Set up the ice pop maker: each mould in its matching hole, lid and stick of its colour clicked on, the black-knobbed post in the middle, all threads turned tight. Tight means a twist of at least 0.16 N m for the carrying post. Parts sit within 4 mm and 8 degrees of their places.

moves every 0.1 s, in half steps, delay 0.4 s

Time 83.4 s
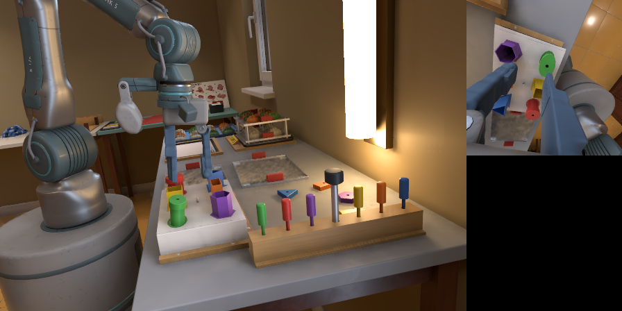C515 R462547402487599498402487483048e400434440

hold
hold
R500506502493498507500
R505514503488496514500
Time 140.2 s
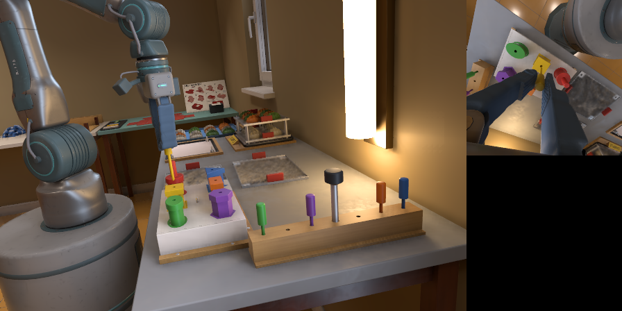C515 R457535420500600500459500591014e376433450

R496526501
R496550501500500502500
R496572501
R498574500
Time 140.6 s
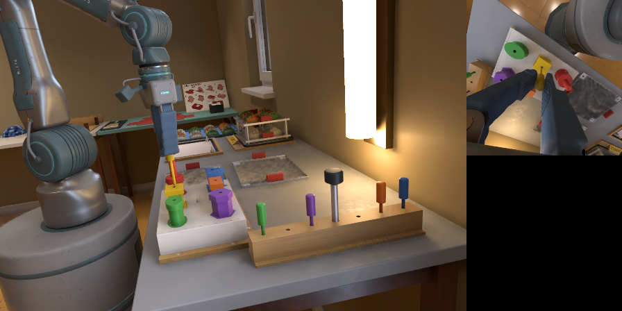C515 R458539419500600500458500591014e378433449

R496568501
R496550501
R496540503
R496536503
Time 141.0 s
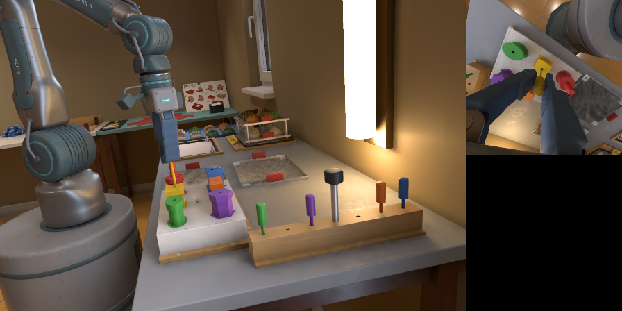C515 R458544419500600499458501591016e381433448

R496536503
hold
R496520501
hold
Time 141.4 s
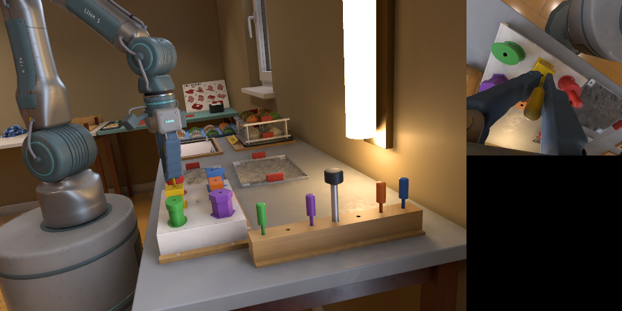C515 R458553419500600500458500591008e387433446

hold
hold
R496510503
R496504501
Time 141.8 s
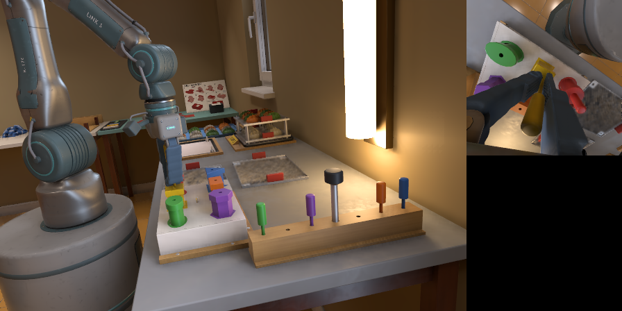C515 R458555419500600500458500591006e388433445

R498500500
R498496500
R498494498
R497494496
R497496494
R497498494
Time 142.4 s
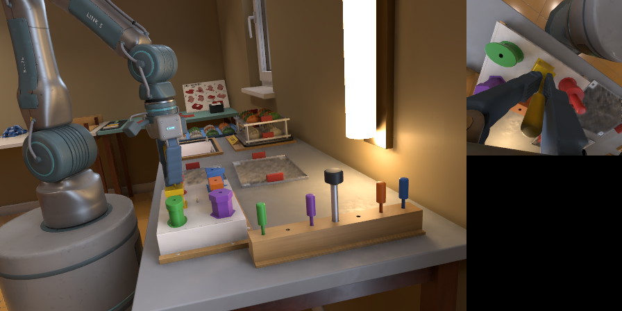C515 R458555419499600500458500591006e388433445

R497500496
R498502500
hold
R498502500
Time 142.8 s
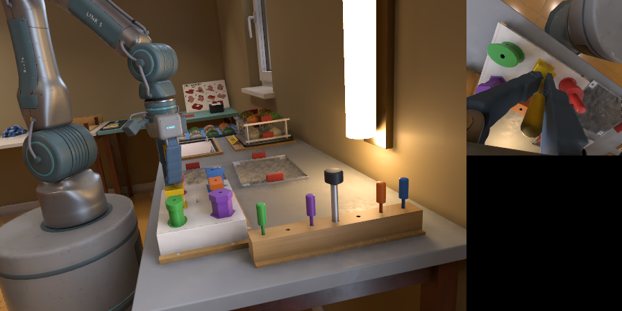C515 R458555419499600500458500591006e388433445

hold
hold
hold
hold
